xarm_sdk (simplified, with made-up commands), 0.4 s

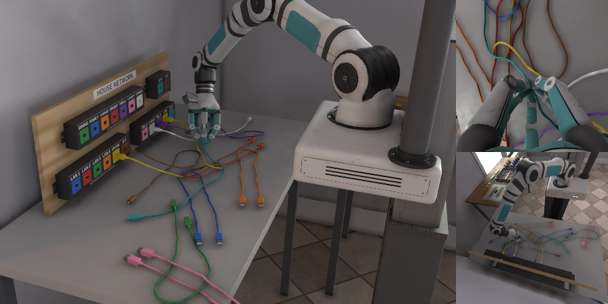R 556 -284 46, -16 44 -88, 31 -83 -47, 4, tips 0 -10 145, 8 -3 145, 6 7 145, -6 7 145, -8 -4 144. Base. Camera -9 1155 707, 29 -86 -41, -94 -33 3
arm.set_servo_cartesian([555.9, -284.0, 46.2, -152.1, -0.2, 20.7])
arm.set_gripper_position(21)
arm.move_thumb(0.0, -10.5, 145.1)
arm.move_index(8.2, -3.2, 144.8)
arm.move_middle(6.2, 7.2, 144.7)
arm.move_ring(-6.5, 7.5, 144.9)
arm.move_little(-8.4, -3.7, 144.4)
base.move(0.0, 0.0, 0.0)

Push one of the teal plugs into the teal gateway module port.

arm.set_servo_cartesian([530.3, -262.8, 99.2, -152.2, -0.2, 23.0])
arm.set_gripper_position(0)
arm.move_thumb(0.0, -0.7, 139.3)
arm.move_index(-6.4, 2.2, 135.3)
arm.move_middle(-3.4, -5.8, 135.1)
arm.move_ring(3.5, -5.1, 135.0)
arm.move_little(5.0, 2.0, 135.7)
